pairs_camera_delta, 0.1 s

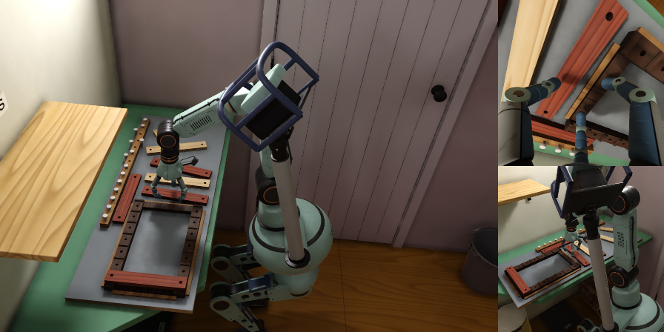R -277 93 1696, -7 77 63, -8 62 -78, 71, tips 0 -43 147, 37 22 147, -38 22 147. Base. Camera 1262, 6 -76 -65

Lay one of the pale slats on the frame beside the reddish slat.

position x=+4 y=-32 z=+41 rotation rx=+1.3 ry=+0.2 rz=-0.4 grip=-1 thumb thumb_x=+0 thumb_y=+0 thumb_z=+0 index index_x=+0 index_y=+0 index_z=+0 middle middle_x=+0 middle_y=+0 middle_z=+0 | base forward=+0 left=+0 turn_left=+0.0
